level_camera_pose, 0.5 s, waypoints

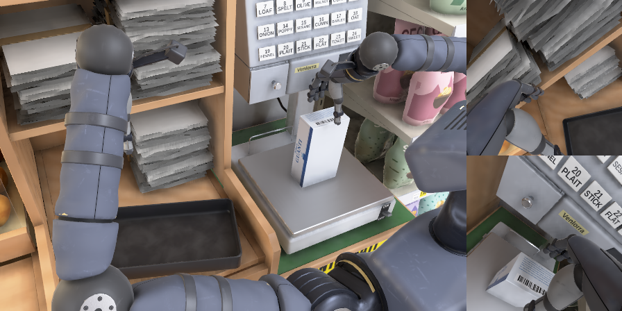R 237 576 855, 0 100 0, -43 0 90, 89, tips 15 -5 124, 21 99 126, 4 99 125, -12 100 122, -28 99 105. L -188 456 599, 0 100 0, 43 0 -90, 96, tips 15 12 123, 21 -106 124, 4 -106 125, -13 -107 122, -28 -104 102. Camera 825, 2 65 76, 100 -3 0
R559644464500600500457500590089t500500500i500500500m500500500r500500500l500500500 L453614400500600500543500410096t500500500i500500500m500500500r500500500l500500500

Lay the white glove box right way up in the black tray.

R560656464500600500457500590072t500511500i500492500m500491500r500491500l501482504 L458611397520598507538499408096
